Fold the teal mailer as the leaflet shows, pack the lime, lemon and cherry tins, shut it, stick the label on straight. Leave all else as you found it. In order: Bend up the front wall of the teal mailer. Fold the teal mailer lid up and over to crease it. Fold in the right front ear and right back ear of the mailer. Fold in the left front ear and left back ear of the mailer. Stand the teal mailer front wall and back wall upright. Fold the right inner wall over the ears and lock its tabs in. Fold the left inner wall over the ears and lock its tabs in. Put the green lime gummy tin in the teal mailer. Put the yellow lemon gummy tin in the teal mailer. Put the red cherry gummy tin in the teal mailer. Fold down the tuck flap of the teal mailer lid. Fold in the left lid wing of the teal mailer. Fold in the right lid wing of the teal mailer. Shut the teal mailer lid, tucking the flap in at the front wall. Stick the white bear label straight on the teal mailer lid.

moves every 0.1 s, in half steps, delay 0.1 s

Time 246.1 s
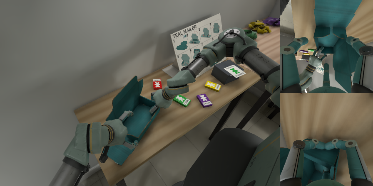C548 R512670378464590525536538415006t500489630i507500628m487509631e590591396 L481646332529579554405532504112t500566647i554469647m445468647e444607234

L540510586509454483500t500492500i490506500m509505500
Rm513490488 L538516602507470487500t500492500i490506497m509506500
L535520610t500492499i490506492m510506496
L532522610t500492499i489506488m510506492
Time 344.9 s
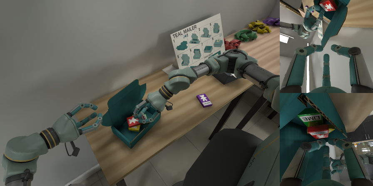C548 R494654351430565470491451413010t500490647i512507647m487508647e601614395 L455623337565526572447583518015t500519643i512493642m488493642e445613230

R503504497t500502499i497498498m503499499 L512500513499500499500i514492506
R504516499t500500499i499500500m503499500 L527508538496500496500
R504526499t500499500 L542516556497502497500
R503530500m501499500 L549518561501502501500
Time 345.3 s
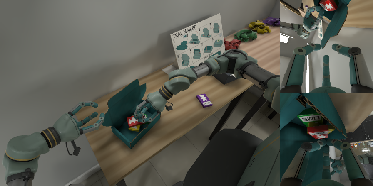C548 R494654351430565470492451413003t500491646i508504646m491506646e601614395 L456623339565526572447583518035t500526646i522487646m478487647e446614231

R501526501t500500501e497510497 L549518555507504507500m499500500
R503524500 L547518549510504510500
R503520497 L537516539519508520500
Rt500496502 L522510526533514538500
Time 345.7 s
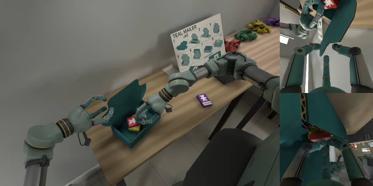C548 R494658352429564470492451413001t500494645i508506647m492505647e601616395 L463626348566526571446582520037t500526646i523487646m477487647e447616239

Rt500494503i501498500 L508504514548518554500
Rt500493503i501497499 L498500507558522564500
Rt500491504 L501498501567526571500
Ri501496499 L506498495574530579500
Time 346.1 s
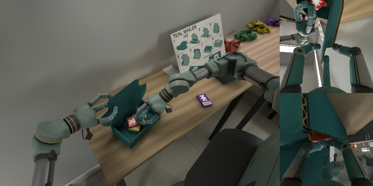C548 R494658352429564470492451413001t500496644i508507647m492506647e601617395 L466628351565526571432561540037t500526646i523487646m477487647e448619242

Rt500490505i501496500 L512498489581532586500
Rt500489505 L516502485582532590500
Rt500488505i501496500 L517510484581532589500
Rt500487506i502496500 L513522485575530583500i501504500
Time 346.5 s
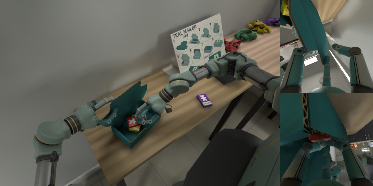C548 R494658352429564470492451413001t500495644i508506646m492506647e601617395 L467628350566525571426507567039t500526646i522483647m475489647e449622242

Rt500487506i502496500 L510536488562524568500i501505500
Rt500486506 L504550493542516548500i503508500m507497499
L500558497522508523500i505508500m510497498
Rt500485506 L496556501503500503500i506508500m511495498
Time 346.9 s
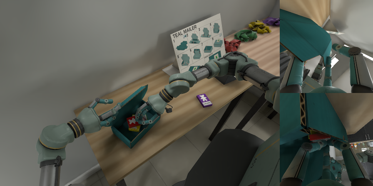C548 R494658352429563470493451413001t500494645i508505646m491505647e601617395 L470631348566526571443457569040t500526646i519482646m469492647e450626240

L493558504485494484500m514493498
Rt500484506 L490554507470488471500i507506501m517492498
L488548508457482458500m517493498
Rt500484507 L487540510448480448500m518493497
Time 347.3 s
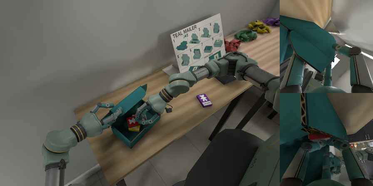C548 R494658352429563470493451413001t500493645i508504646m491505647e601617395 L469638349566525571440460570040t500526646i521488646m468491647e451629240

Rt500484507 L484530498449480449500i503501500m518495496
Rt500483507 L480518475460484458500i500497500m515498496
L468514451474488472500i497496500m513500497
Rt500482507i502498501 L455520429485492484500i497496500m508504497
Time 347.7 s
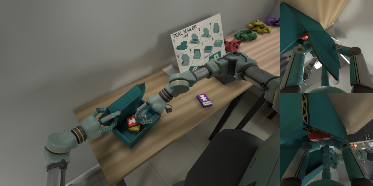C548 R494658352429563470493451413002t500493645i508504646m491505647e601617395 L467643349566526571428495569039t500526646i526491647m481479646e452630241

L461522427486488502500m501505499
Rt500481507i502499500 L486520436477478525500m492504502
Ri502499500 L514512451468466541500m489504503
L532506459475468535500
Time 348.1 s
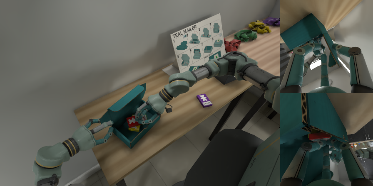C548 R494658352429563470493451413002t500492645i508504647m491505647e601616395 L461647339562531572423503564033t500526646i523487647m486485644e450628230

Rt500481507i502499501 L542504463492476518500m495501501
Ri502500501 L549502468507486502500
L555500473514492492500
L560490488517494489500t500496499
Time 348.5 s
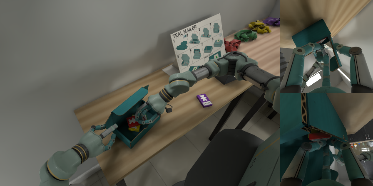C548 R494658352429563470493451413002t500492646i508504647m491505647e601616395 L466649333545545577415496552039t500530647i523487647m478487646e449623218

L559478502517494489500t500494499
L553466521514494492500t500493498e501506510
L541462538t500493498
Ri501500500 L529466555504496496500
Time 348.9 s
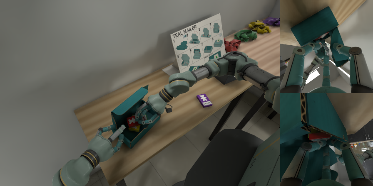C548 R494658352429563470493451413002t500492646i508504647m491505647e601616395 L474646332544536582412496548038t500528647i523487647m478487646e451625213

Ri501501500 L515474566501496499500t500496499
L505486567500494500500t500499500
L495492559500494500500
R503514497 L497496520500498500500t500502501
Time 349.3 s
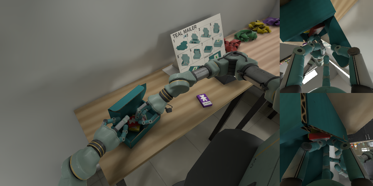C548 R494658352429563470493451413003t500492646i509505647m491505647e601616395 L477642341542534584411497546034t500522645i523487647m478487646e449624221

R503510497 L499498473500502500500t500503501
R503504497i499500500 L482500437496508501500t500504501
R503498497500502497500 L460500422493510504500t500504501
R503486497 L458498438t500504501
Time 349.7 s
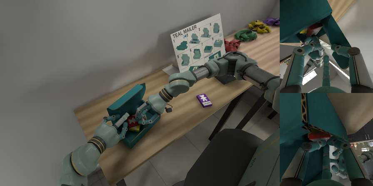C548 R494658352429564470492451413003t500491646i509505647m491505647e601616395 L477642341542535584411497546035t500524646i523487647m477487646e449624221

R503476500t500484506 L471498464
R501478501t500487505 L489498486499504501500t500501500
Rt500493502
Rt500499500 Lt500499500
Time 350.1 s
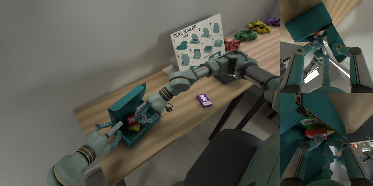C548 R494655351429564471491451413011t500479651i508505647m492505646e601615395 L471642333544538581413497549038t500527647i523487647m477487646e449622215

R503494497t500503499
R503494497t500509497
Rt500511496
Rt500509496
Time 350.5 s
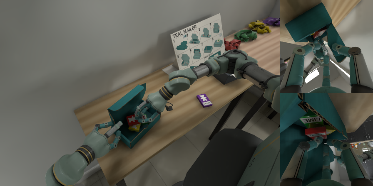C548 R494654351429564471491451413009t500482650i508505647m492505646e601614395 L471642333545538581413497550037t500526647i523487647m477487646e449622215

hold
R514492517503496503500t500494499i507504500m494504500 L502502484495494494500t500495500i496503500m504502500
R538482555508488509500t500485500i514508500m486508500 L500508456485482487500
R564470594514480515500t500485500i514508500 L499516429472470477500t500495500i496503500m504502500
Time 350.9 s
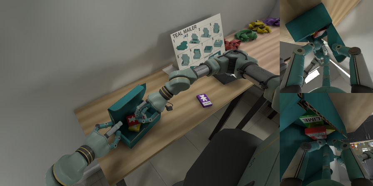C548 R494654352429564471492451413006t500488646i509506646m491506646e601614395 L471642333545538581413497549035t500525647i522487647m478487646e449622214

R583462620516474517500i509505500m491505500 L504522417463458466500t500495500i495502500m504503500
R588458626519470520500 L516526435457454463500t500495500i495502500m504503500
R585460626521470522500 L535526478459456462500t500495500i495502500m504503500
R576464621522468523500 L549522523463460466500t500495500i495503500m504502500
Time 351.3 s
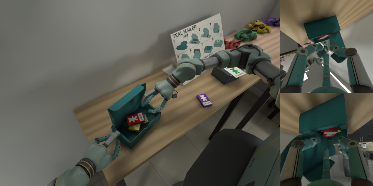C548 R505650367428561467505458409035t500474646i522513646m478513646e617609397 L471646322536546581407517531022t500518647i517490647m483490647e450616203

R559472615526460528500e544514491 L556518554471468472500t500495500i495503500m504502500
R542480606533452532500e513538490 L556512568477472478500t500495500i495503500m504502500
R499498572541440541500 L554508575481478482500t500496500i496503500m505503500
R451520530547430547500 L556508579482480484500t500499499i497502499m502501499
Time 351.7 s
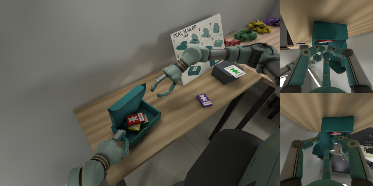C548 R515645386427557461528472408036t500474646i523513646m477513646e627610395 L478650327529555579407536509010t500512647i511493647m488493647e448617211

R434528497540440542500 L557508584483480485500t500493497i491505495m509505495
R447522487527460529500 L558508588483480485500t500499500i499500500m502501500
L560508587483480485500t500501501
L562506587483482485500
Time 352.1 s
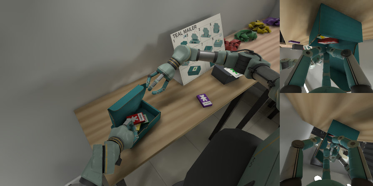C548 R508648389430550449559500419036t500474646i523513646m477513646e615618395 L486652340526560576410544495000t500508646i507496646m493496645e448623229

L550504568488484490500
L533502543
hold
hold
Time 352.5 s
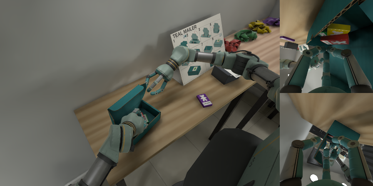C548 R507649389430550448561503421036t500474646i523513646m477513646e614618395 L495653352523564573414549484003t500509646i508495647m492495647e451626246

hold
hold
hold
hold
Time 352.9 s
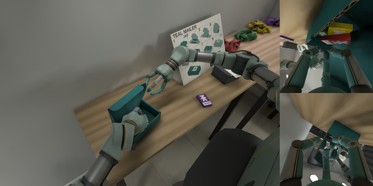C548 R507649389430550449561503421036t500474646i523513646m477513646e614618395 L495653352523564573414549483003t500509646i508495647m492495647e451627247

hold
hold
R499496496 L499498496
hold
L499498496
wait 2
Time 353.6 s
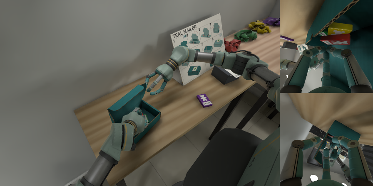C548 R507649389430550449561503421036t500474646i523513646m477513646e614618395 L495654352523564573414549483003t500509646i508495647m492495647e451627246

hold
R490496490 L500508497500502500500
R481496482 L499520496
R474496475 L499528496
R475496471 L499530496
R498496466 L500526497e504512496
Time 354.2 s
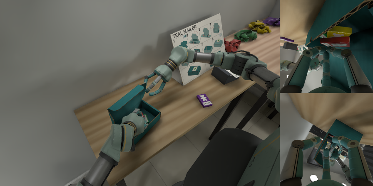C548 R504649387430550449561503421036t500474646i523513646m477513646e613618395 L494656352523564573414549484003t500509646i508495647m492495647e452628246

R521496461497502503500 L502522496
R539500457496504507500 L504520496
R544504456493506510500 Lt500504502
R538504453491506514500 Lt500505503i501502500
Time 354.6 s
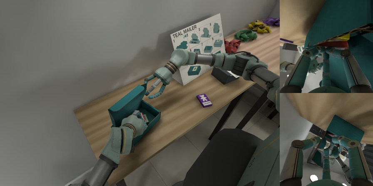C548 R505648382429549449560503420037t500473647i523513646m477513646e615619394 L494658352523563574414549485001t500506644i507494647m492495647e452629245

R529500446488506514500 Lt500506504m500501500
R514488442488506517500t500504499 Lt500508504i502503500
R500476439488506517500t500505499 Lt500509505
R479464446491504514500t500506498 Lt500510505i502504500
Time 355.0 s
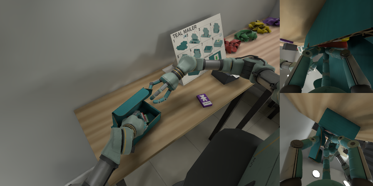C548 R510649375424541449557503418039t500470647i523513646m477513646e624623392 L494658352523563574414549485001t500505644i507493647m492494647e452629244

R463460455494504508500t500507498 Lt500511506i503505500
R446466466498504504500 Lt500512506
R436476478499506501500 Lt500513506
R434486491500506500500 L503516497i503505500
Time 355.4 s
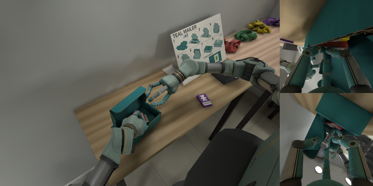C548 R506643368420535450554503416035t500476646i523513646m477513646e623625392 L494658352523563574414549485001t500505645i508494646m492494647e452629244

R442492500t500499501 Lt500514506
R484496501500500500500 L503512497496500498500t500515506
R530498502500496500500t500497501 L503506497t500516506
R564500525503492497500t500496501 L503500497t500516506
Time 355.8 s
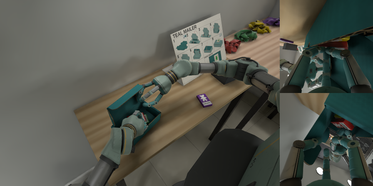C548 R498642367419535452552503415034t500478645i523513646m477513646e615625392 L494658352523563574414549485001t500506645i508495646m492494647e452629245

R575494550507488493500 L503494497t500516506
R559460574517478489500t500496501 L500484497t500516506
R534422580527466485500 L497470494499502501500
R508392578539452483500t500499500 L487442471503516509500i499498500
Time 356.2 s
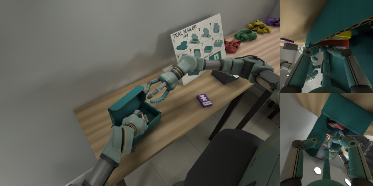C548 R508642373423538449557504418036t500474646i523513646m477513646e622622393 L495657352523564573414549485005t500512647i510499646m492495647e452629245

R487386570546442479500 L478414444508534517500t500507502i498497500
R455408545553432478500t500501500 L468390423513548526500t500494498i498497500e458402427
R430436519554430476500 L467380413516558529500t500488496
R436464499543446481500 L460378414517564533500t500489496
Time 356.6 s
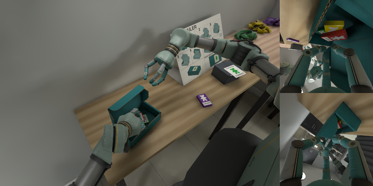C548 R507627385443557441578514439037t500473646i523513646m477513646e607604398 L492647346528564571410543497011t500521651i509496646m492495647e448620240

R459482495 L453382421519568535500
L440396439519572537500
L435410460520576539500
L424438489521580540500t500499500
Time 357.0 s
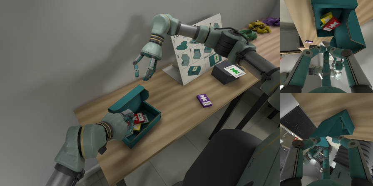C548 R499623385462572441591516461036t500474647i523513646m477513646e588592395 L484629333540564566409525532004t500510647i508496646m492495647e444605228

L412462517521582540500
L400486539521580540500
L394502553521580540500
L399508556522572537500
